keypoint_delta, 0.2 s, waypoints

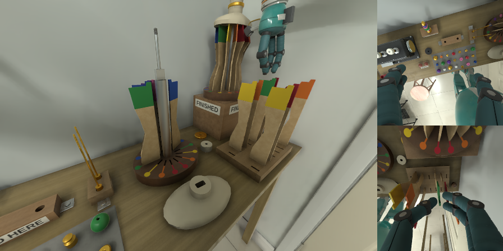R 244 19 423, 14 99 -8, 80 -6 60, 9, tips 0 -14 145, 12 12 146, -12 12 146. L -380 -72 24, 0 100 1, 95 0 33, 126, tips 0 75 145, 12 -74 147, -12 -74 147. Base. Head -19 27. Camera 1054, 0 45 89, 100 0 0

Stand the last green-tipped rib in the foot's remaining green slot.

R500519499496500498504500503t500501500i500500500m500499500 L500500501500500498500499498 B500501500 E500499
